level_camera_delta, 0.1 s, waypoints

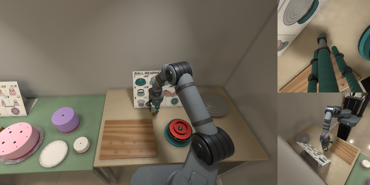R 118 816 578, 1 100 1, 100 -1 1, 44. Base. Camera 877, 0 73 68, 100 0 0

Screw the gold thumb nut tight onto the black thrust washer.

R501518499500501501500 B500500500
